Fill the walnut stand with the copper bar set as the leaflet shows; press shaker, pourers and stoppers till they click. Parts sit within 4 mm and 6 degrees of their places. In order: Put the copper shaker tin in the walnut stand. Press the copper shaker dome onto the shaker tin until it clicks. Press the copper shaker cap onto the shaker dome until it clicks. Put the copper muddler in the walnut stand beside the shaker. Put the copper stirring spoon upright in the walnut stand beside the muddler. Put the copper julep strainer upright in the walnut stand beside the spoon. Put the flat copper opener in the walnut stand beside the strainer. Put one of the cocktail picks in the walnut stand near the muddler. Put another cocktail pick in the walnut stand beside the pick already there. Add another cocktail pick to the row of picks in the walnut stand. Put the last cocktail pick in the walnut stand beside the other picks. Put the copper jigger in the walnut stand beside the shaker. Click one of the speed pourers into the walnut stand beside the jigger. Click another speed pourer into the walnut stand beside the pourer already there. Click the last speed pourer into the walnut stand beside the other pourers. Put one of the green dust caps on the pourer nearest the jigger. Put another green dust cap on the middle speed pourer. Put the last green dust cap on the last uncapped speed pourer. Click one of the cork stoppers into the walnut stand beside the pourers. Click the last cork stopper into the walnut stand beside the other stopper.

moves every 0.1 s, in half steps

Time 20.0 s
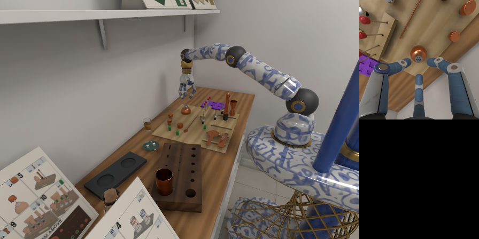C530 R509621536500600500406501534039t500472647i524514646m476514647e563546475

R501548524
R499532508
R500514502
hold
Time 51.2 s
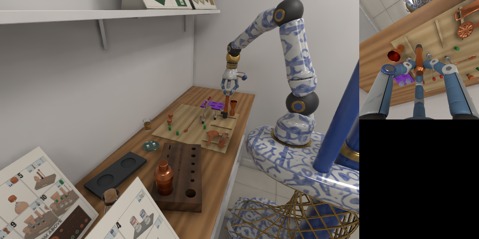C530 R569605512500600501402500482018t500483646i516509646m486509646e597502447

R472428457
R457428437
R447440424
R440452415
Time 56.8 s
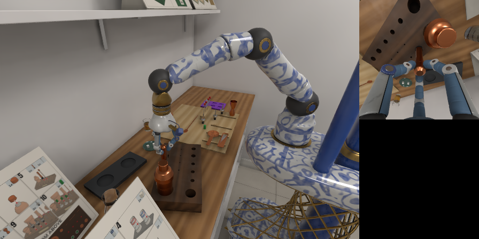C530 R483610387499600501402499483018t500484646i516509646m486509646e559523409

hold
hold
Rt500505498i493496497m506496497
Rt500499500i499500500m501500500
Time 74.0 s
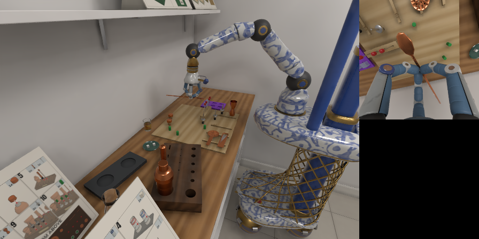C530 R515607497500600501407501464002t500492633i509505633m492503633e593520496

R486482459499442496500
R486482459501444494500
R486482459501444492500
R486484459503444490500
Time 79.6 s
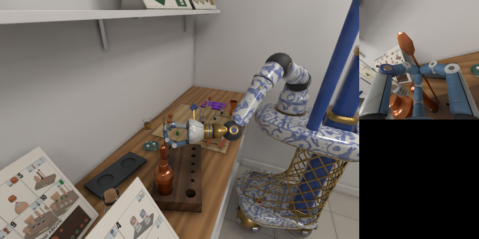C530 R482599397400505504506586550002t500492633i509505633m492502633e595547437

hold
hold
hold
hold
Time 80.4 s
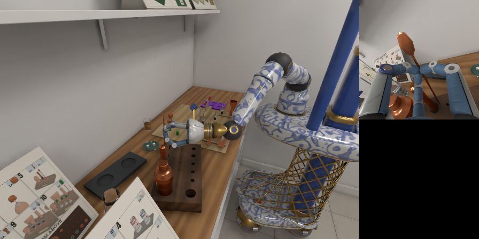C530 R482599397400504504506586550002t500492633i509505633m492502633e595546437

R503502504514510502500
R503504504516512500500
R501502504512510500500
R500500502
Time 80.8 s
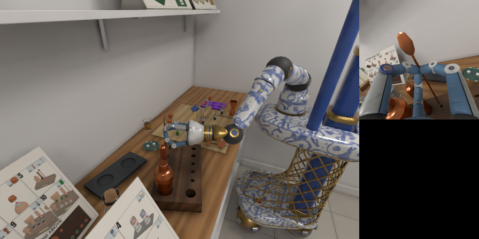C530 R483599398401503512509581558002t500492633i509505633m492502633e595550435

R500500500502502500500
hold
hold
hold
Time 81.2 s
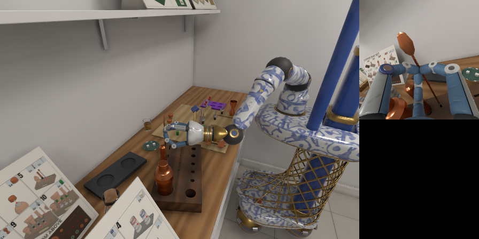C530 R483599398401503512510580559002t500492633i509505633m492502633e595550435

hold
hold
R500502500
R498508500
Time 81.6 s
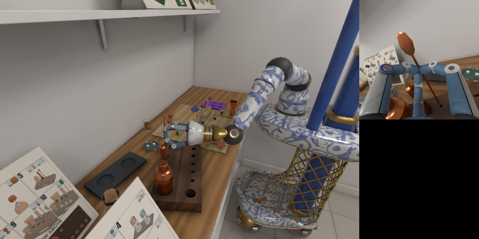C530 R483600398401503512510580559002t500492633i509505633m492502633e595550435

R498512500
R498516500502500500500
R500518500e492512503
R500516500
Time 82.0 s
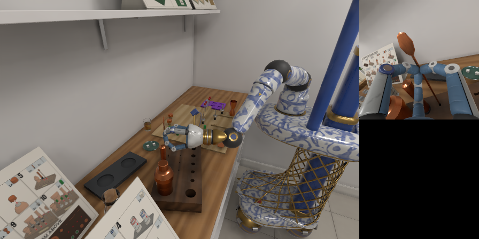C530 R482603398401503512510580559002t500492633i509505633m492502633e594553434

R500514502
R500510502
R500506500
R500502500
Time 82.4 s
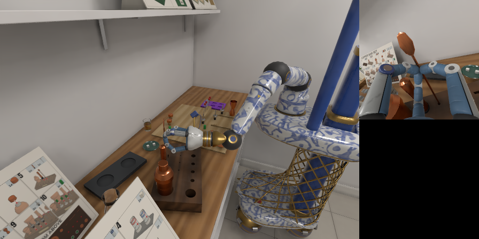C530 R482605398401503512510580559002t500492633i509505633m492502633e593554434

hold
hold
R500512500
R500526500
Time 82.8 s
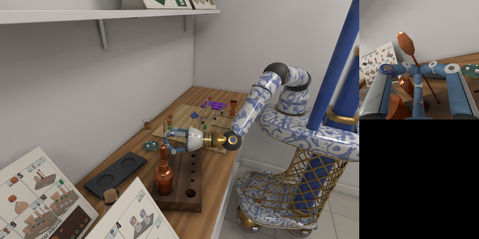C530 R482607398401503512510580559002t500492633i509505633m492502633e593555434

R500532502
R500528502
R498520502502500502500
R498514502
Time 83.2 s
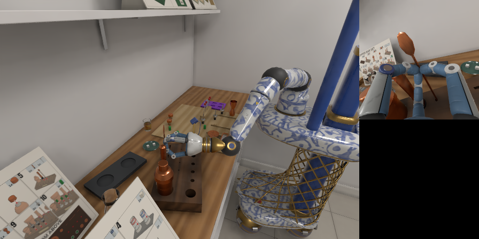C530 R482612398401502512509579560002t500492633i509505633m492502632e592559433

R500512502500500500500
R500510502
R500508502
hold
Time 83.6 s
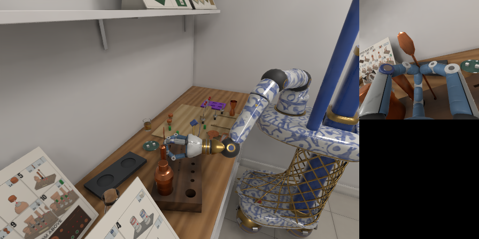C530 R482614399401503512510580560002t500492633i509505633m492502632e592561433

hold
hold
hold
hold
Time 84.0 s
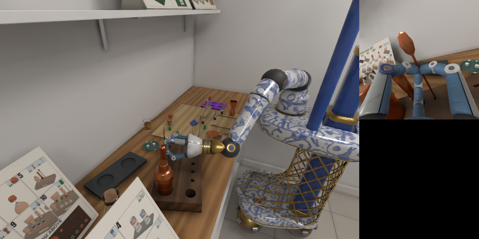C530 R482614399401503512510580560002t500492633i509505633m492502632e592561433

hold
hold
hold
Rt500502498i496498498m503500498
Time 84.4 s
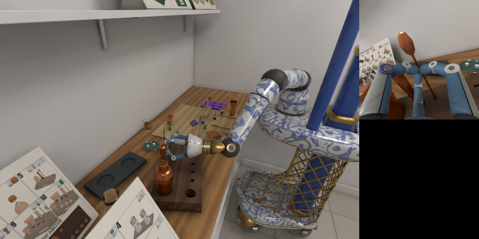C530 R482614399401503512510580560002t500492633i509505633m492502632e592561433

Rt500500501i499500500m501500500
Rt500499500i501500500m499501500
Rt500498500i502501500m498501500
Rt500497499m498501499
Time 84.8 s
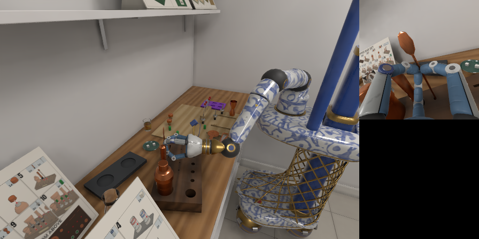C530 R482614399401503512510580560005t500490633i510506633m491503633e592561433

Rt500497500i503502500m497502500
Rt500494500i505503500m495504500
Ri503502500
Rm497503500
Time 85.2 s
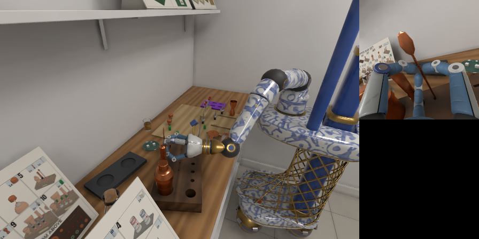C530 R482614399401503512510580560015t500484633i514508633m486506632e592561433

hold
hold
Rm500501500
hold
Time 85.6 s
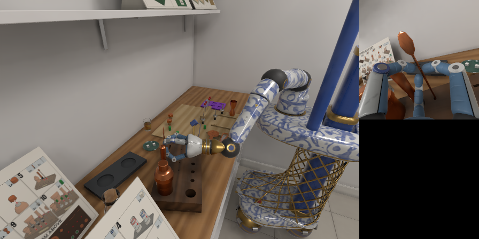C530 R482614399401503512510580560017t500484633i514508633m486508632e592561433

hold
hold
hold
hold
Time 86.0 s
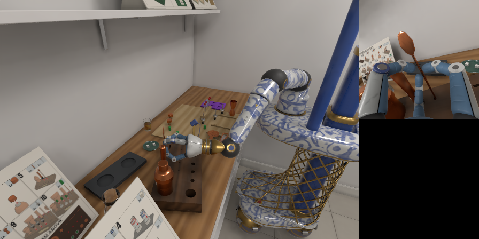C530 R482614399401503512510580560017t500483633i514508633m486508632e592561433

hold
hold
R514498500
R528494498
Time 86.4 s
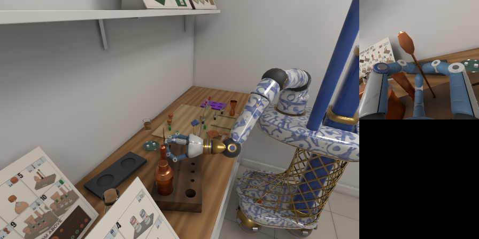C530 R484614399401503512510580560017t500483633i514508633m486508632e592560433

R536480497
R536468501
R540462513
R543468522
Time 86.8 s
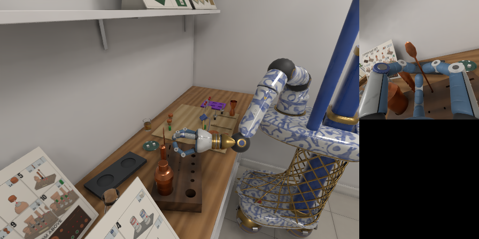C530 R492608400401503512509580560017t500483633i514508633m486508632e596551433

R539482521
R526494515
R513500508
hold
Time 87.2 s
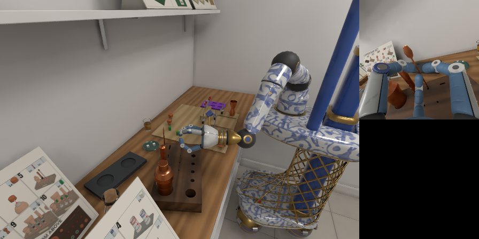C530 R497607403401503512510580560017t500483633i514508633m486508632e599545433

hold
hold
hold
Rt500492506i507504506m493504507
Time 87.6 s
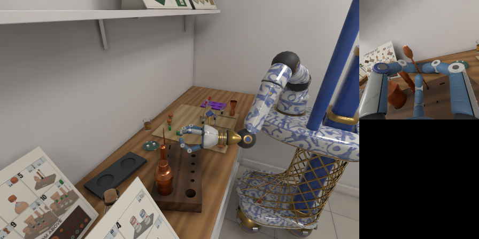C530 R497607403401503512510580560017t500483633i514508633m486508632e599545433

Rt500476513i524514515m476514515
Rt500455515i543524515m458525515
Rt500449508i544525508m456525508
Rt500463501i535520499m465520499
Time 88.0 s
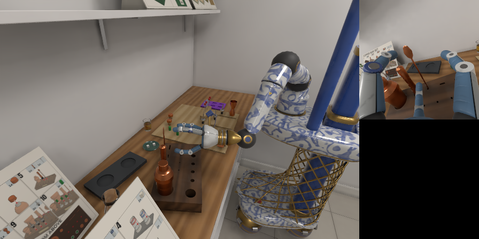C530 R497607403401503512510580560117t500433649i558533650m442533650e599545433

Rt500477497m481511497
hold
Ri503502499
hold
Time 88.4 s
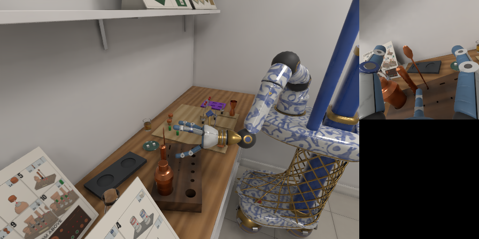C530 R497607403401503512510580560142t500418647i571541647m429541647e599545433

Rt500506500i498499500m502499500
R508498503499502496500t500513500i492496500m507496500
R519498507499504490500t500512500i490494500m510494500
R534496516496508482500t500509500i491495500m509495500
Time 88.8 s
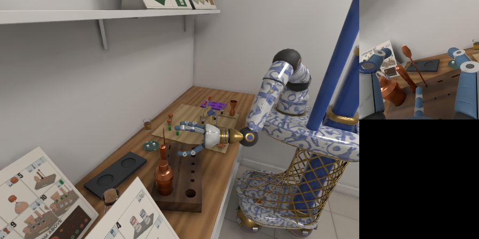C530 R500607404401507514515579559126t500430647i562536647m438536647e600543434

R548496524495512475500t500506500i491495500m509495500
R555496531494514469500t500505500i491494500m509495500
R557498533493514467500t500505500i491494500m509495500
R557498535493514465500t500505500i491495500m509495500
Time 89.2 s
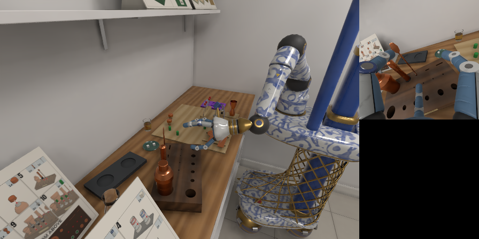C530 R510606410406526521533577554107t500436647i553530647m447531647e605531440

R555498537491516465500t500507500i490495500m509495500
R552498541489516465500t500507500i490495500m509494500
R548500542489516465500t500508500i490494500m510494500
R544500544489516465500t500508500i496497500m504498500
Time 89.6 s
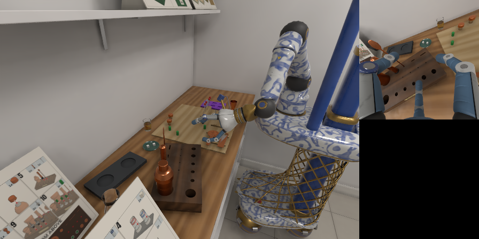C530 R522607419419551529559569543082t500446647i540523647m459523647e608520448

R542502545487516465500t500508500i496498500m504498500
R541502547486514468500t500508500m503499500
R539504549486514468500t500500499i497498499m503498499
R535504552486516468500t500504499i492495498m509495498
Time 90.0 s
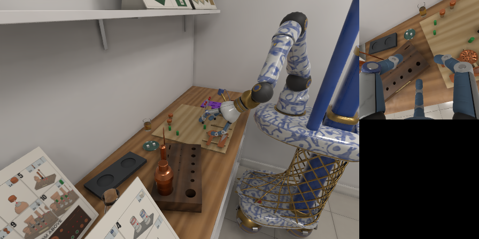C530 R531608429436571530577557530073t500453647i537521647m462522647e611513459

R532506554485516466500t500501500i500499500m501500500
R530508555484514468500t500505500i497498500m503498500
R528510559482514468500t500502500i504502501m497502501
R524512559482516468500
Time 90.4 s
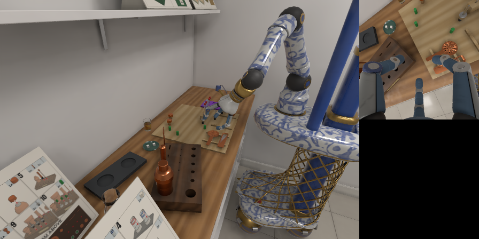C530 R538610441456586526590541515067t500457646i535520647m465521647e612508469

R521512562482516468500m497501500
R519516566480514470500
R517520566478514471500
R513524569478514473500
